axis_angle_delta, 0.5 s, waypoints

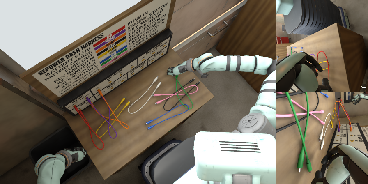R 508 -258 35, 59 -9 -80, 16 99 1, 12, tips 14 21 90, 15 55 91, 5 37 62. L 445 343 144, 60 3 -80, 52 74 42, 10, tips 14 -23 90, 14 -56 91, 5 -36 63. Base. Camera 242 160 1075, 25 -18 -95, -60 -80 0

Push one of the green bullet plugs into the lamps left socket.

right position: 0.0 0.0 -0.6; rotation: -0.21 -0.74 -0.64 0.1; gripper: 1.0; thumb: 0.0 0.2 0.0; index: -0.1 0.1 0.1; middle: 0.0 0.0 0.1
left position: 0.0 0.0 0.0; thumb: 0.0 0.0 0.0; index: -0.1 0.0 0.0; middle: 0.0 0.0 0.0
base: 0.0 0.0 0.0
